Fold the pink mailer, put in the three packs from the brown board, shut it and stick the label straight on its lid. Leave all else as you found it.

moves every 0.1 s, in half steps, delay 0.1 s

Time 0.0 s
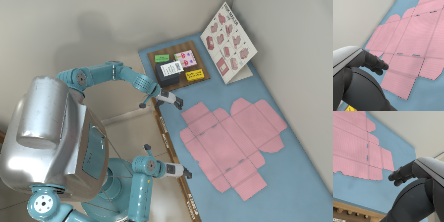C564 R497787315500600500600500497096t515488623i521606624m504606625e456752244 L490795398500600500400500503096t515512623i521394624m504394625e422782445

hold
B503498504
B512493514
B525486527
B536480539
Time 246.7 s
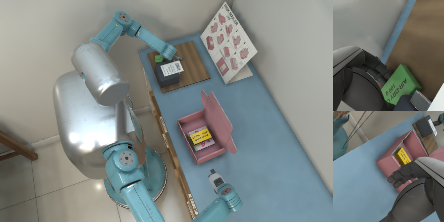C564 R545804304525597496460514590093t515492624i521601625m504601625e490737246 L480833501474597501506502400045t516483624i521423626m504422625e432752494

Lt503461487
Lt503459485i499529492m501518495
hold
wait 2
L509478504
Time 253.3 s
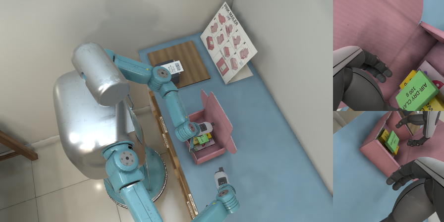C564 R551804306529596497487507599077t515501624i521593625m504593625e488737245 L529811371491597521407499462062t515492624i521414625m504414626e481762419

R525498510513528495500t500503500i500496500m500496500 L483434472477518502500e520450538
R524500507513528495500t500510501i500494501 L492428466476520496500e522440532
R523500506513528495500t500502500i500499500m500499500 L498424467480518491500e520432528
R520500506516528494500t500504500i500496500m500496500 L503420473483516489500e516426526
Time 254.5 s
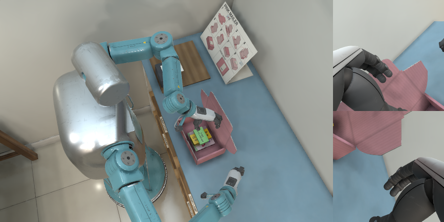C564 R566802311541590513541469586049t515515624i521579626m504578625e486737243 L534760359520597486402519491062t515492624i521414625m504414626e486722436

R517492504522520496500t500504500i500495500m500495500 L545444530490496483500e491464530
R515492503522520496500t500507500i500495500m500495500 L553450543491494484500e489482534
R514492505522518496500t500504500i500494500m500495500 L556456550493492486500
R512492503523518494500t500506500i500494500m500495500 L555460551493492486500
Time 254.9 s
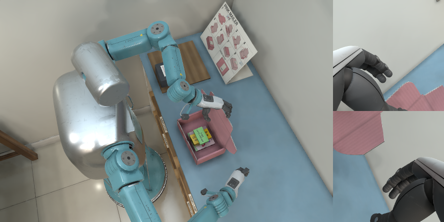C564 R569800312546586522552455573037t515521624i521573626m504572625e486737243 L545749367532593481406529485062t515492624i521414625m504414626e484716442

R511492502525516495500i500494500m500495500 L553466553495490487500
R508492503527514496500t500507500i500494500m500495500 L555468554495490487500
R508492503527514496500t500504500i500494500m500495500 L556470557493490488500e493498524
R509490501525514495500t500507500i500494500m500495500 L555474559495488489500e493496522
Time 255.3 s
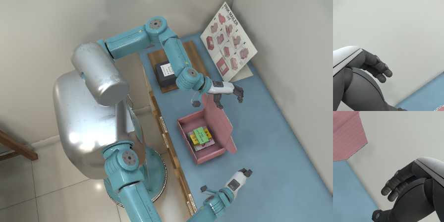C564 R571798313551580532557440556024t515526624i521566626m504566625e486739243 L557742378542589480410537477062t515492624i521414625m504414626e482717448

R509488501525512495500t500504500i500494500m500495500 L553476560496488488500e494498520
R507488500522510496500t500504500i500495500m500495500 L546480553498490489500
R506494499514506497500t500504500 L526490532
Rt500503499i500496499 L508498510499498497500
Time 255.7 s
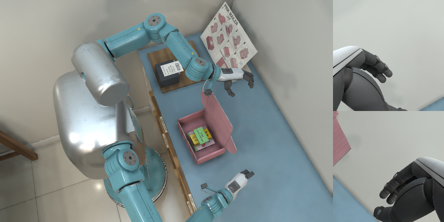C564 R573795314556573540559431542014t516531624i521560626m504560625e486740244 L566738389548585481414542470062t515492624i521414625m504414626e481716451

Rt500511497i500492497m500496498
Rt499502500i500501500m501500500
Rt500504499i500498499m500498499 B498500501
Rt500496502i500505502m500502501 B488499505
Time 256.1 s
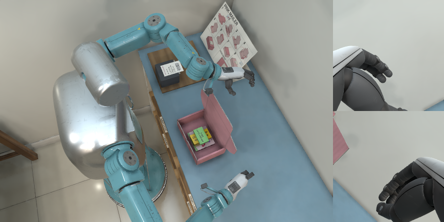C564 R573796314556573540559431542006t515537623i521557625m504558625e486740244 L566738389549585481415543470062t515492624i521414625m504414626e481717452

Rt500498501 B472497511
Ri500503501 B458496516
B452495519
B455496518
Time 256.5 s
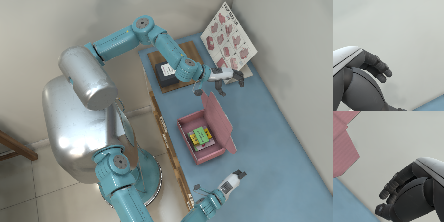C564 R560795313554572542557431545010t515534624i521559626m504559625e477740240 L550737388550585483416543466062t515492624i521414625m504414626e462717447

B466497514
B482498508
hold
hold
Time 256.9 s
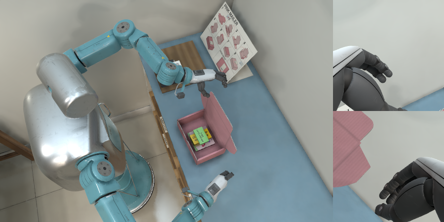C564 R552795313553572544556431546010t515534624i521559626m504559625e471740237 L540737388551585485417543464062t515492624i521414625m504414626e451717444

hold
hold
hold
hold
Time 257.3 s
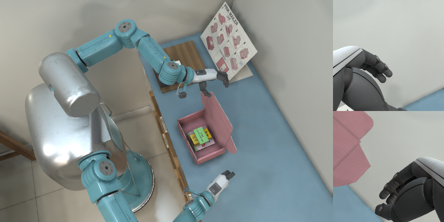C564 R553795313553572544556431546010t515534624i521559626m504559625e472740238 L541738388550585485417543464062t515492624i521414625m504414626e451717444

hold
hold
Lt500503501i500497501m500499500
Lt500509501i500490501m500493501
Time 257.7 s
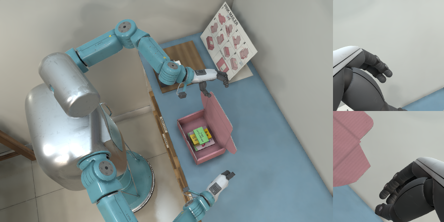C564 R553795313553573544556431546010t515534624i521559626m504559625e472740238 L541738388550585485417543464063t515492625i521414626m504414626e451717444

Lt500516499i500484499m500486500
Lt500517498i500484498m500482500
Lm500486499
Li500495499m500492499
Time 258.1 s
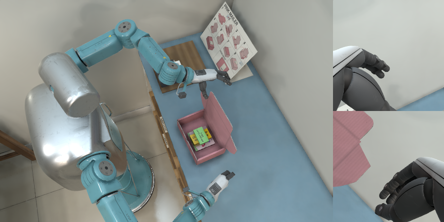C564 R553796313553573544556431546010t515534624i521559626m504559625e472740238 L541738388550585485417543464096t515510624i521395624m504397626e451717444

hold
hold
E497498
E479490
E449477
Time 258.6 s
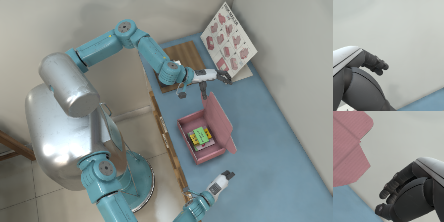C564 R553796313553573544556431546010t515534624i521559626m504559625e472740238 L541738388550585485417543464096t515512623i521394624m504394625e451717444

E419465
E404458
E411461
E439473
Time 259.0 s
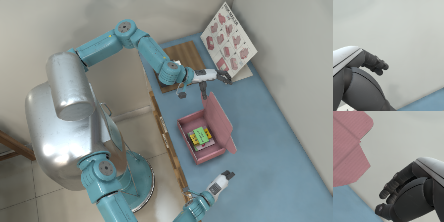C564 R553796313553573544556431546010t515534624i521559626m504559625e472740238 L541738388550585485417543464096t515512623i521394624m504394625e451717444

hold
hold
hold
hold
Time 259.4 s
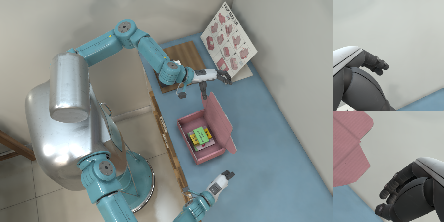C564 R553796313553573544556431546010t515534624i521559626m504559625e472740238 L541738388550585485417543464096t515512623i521394624m504394625e451717444

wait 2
R532514530 L502504500t500499500i500502500m500502500
R561530559 L504508501t500496501i500503501
R573536575 L508512501t500479505i500514504m500510501
R565530574 L506512499t500493501i500506501m500505500
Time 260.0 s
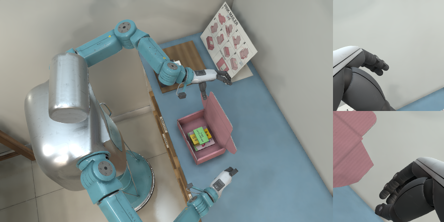C564 R561800321553573544556431546010t515534624i521559626m504559625e480749246 L542739388550585485417543464096t515510624i521396625m504396625e452718444

R539516547500502498500 L502510498m500505500
R513506516 L502510498t501500500i500499500m501500500
L504510499t501483502i499509502m500505501
R500500498500500500500 L504512499t500501499i500502499m500505500
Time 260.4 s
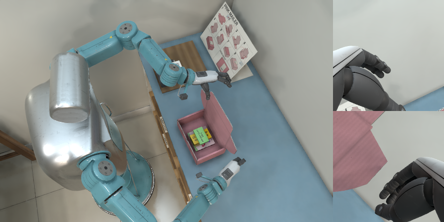C564 R568803330554572544556431546010t515534624i521559626m504559625e484754251 L543741388550585485417543464084t515501626i521402626m504401625e452719444

L504512499t500500498i500503499
L504510499t499503497i500502497m500504499
R500500500 L504510499t500502499i500500499m500505500
L504510501t500498500i500502500m500505500
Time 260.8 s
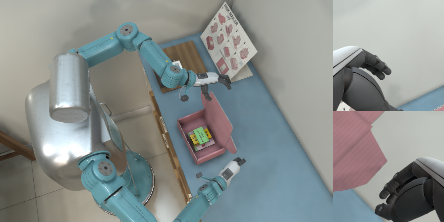C564 R568803330553572544556431546010t515534624i521559626m504559625e484754251 L543744387550585485417543464073t515497625i521409626m504407625e453720443

L504510501t500496500i500505500m500505500
L504512501i500505500m500505500
L504512499m500505500
L504510499t500497500i500505500m500505500
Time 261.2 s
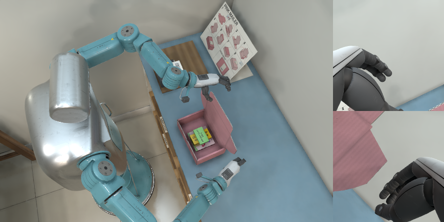C564 R568803330553572544556431546010t515534624i521559626m504559625e484754251 L544746388550585485417543464065t515493625i521413625m504414625e453722443

L504510499t500496500m500505500
L504512499t500494500i500505500m500505500
L504512499t500491500i500505500m500505500
L504510499t500494500i500505500m500505500
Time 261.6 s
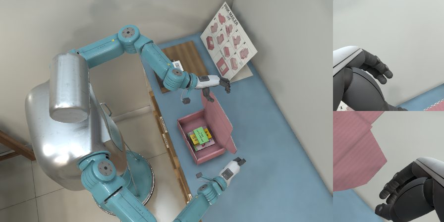C564 R568803330553572544556431546010t515534624i521559626m504559625e484754251 L545748387550585485417543464054t515489625i521418625m504420625e453723442

L502510498i500505500m500505500
L502512500t500496500i500505500m500505500
L504512501i500505500m500505500
L504510499t500494500i500505500m500505500
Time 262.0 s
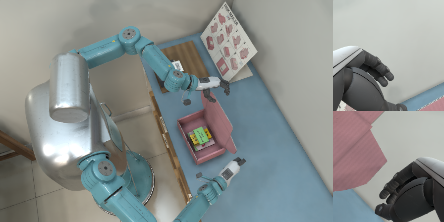C564 R568803330553572544556431546010t515534624i521559626m504559625e484754251 L546751387550585485417543464042t515483625i521425626m504426625e454725442

L504510499i500505500m500505500
L502512498t500495500i500505500m500505500e500498498
L502528498t500495500i500505500m500504500
L500542500t500495500
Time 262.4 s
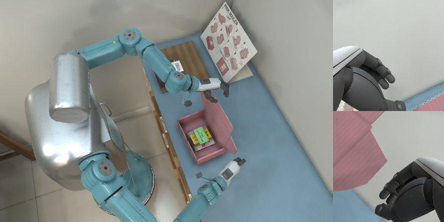C564 R568803330553572544556431546010t515534624i521559626m504559625e484754251 L547753387550585485417543464031t515477625i521431626m504432625e454726441

L500546500t500491498i500506499m500503499
L500534500t501483495i500512497m500506498
L500520500t500499500i501500500m499500500
Lt500504501m500498501
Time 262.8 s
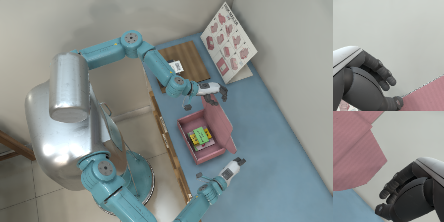C564 R568803330553572544556431546010t515534624i521559626m504559625e484754251 L547762387550585485417543464012t516465622i521440624m504437624e454731441

hold
Lt500501501i500501500m500502500
Lt500496500i500504500m500505500
Lt500495500m500505500
